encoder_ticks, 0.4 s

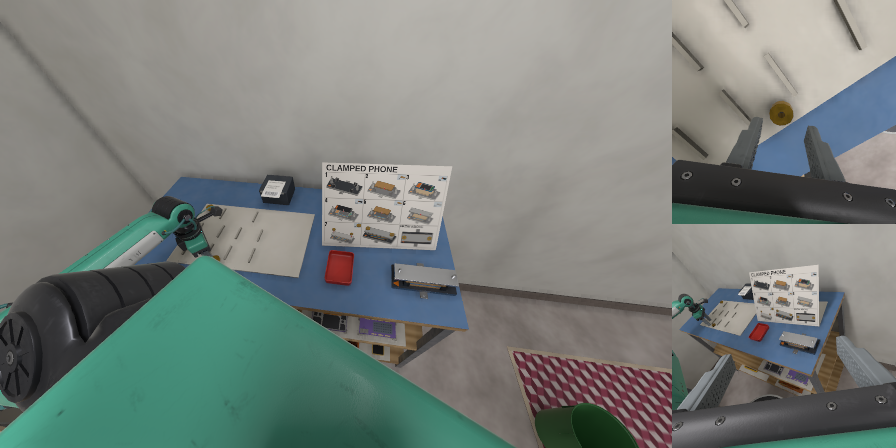R joints 0 63 51 122 -55 90 -11, 379 -405 1373, 44 78 -45, 81 -56 -18, 110. L joints -48 48 41 115 -120 88 -30, 255 607 921, 1 0 -100, -41 -91 0, 46. Torso joints 773. Base. Head 30 50. Camera 118 38 1560, 56 32 -77, 50 -87 0
2044,2760,2627,3441,1424,3073,1924,110,1499,2589,2520,3354,678,3052,1711,46,773,0,0,2048,2389,2617

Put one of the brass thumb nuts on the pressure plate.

2044,2760,2627,3441,1424,3073,1924,110,1503,2590,2510,3350,674,3047,1712,46,773,0,0,2048,2389,2617
